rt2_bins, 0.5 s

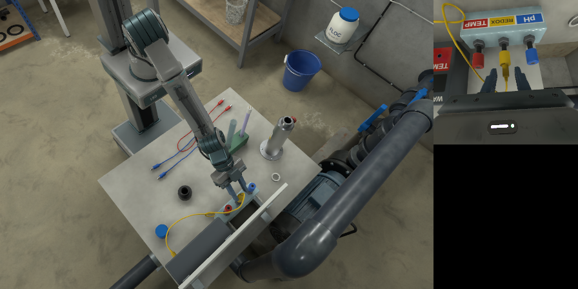R 724 -110 958, 71 0 -71, 0 100 0, 36. Base. Camera 834 -416 1867, -29 36 -88, 68 73 7

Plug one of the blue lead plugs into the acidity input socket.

0 98 126 132 123 133 133 171 128 128 128
